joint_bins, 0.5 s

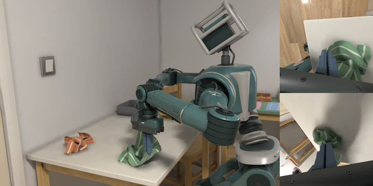R joints 92 -6 -90 94 -99 52 -58, 331 254 874, 4 63 -78, -30 -73 -61, 2. L joints 102 112 -90 138 -85 101 -80, 227 409 854, 0 1 -100, 96 -29 0, 2. Torso joints 249. Base. Camera -162 1244 1237, 44 -88 -19, -90 -44 -4

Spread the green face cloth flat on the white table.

156 144 146 131 162 175 169 0 137 88 157 117 156 148 174 0 128 128 128 128
